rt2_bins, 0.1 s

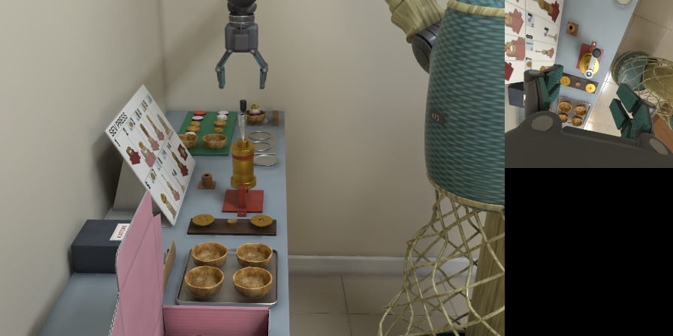R 613 -253 343, 1 0 -100, -96 27 -1, 90. Base. Camera 938 1152 735, -22 -89 -40, -97 24 -1

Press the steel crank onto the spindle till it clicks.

0 128 128 136 128 128 128 50 128 128 128
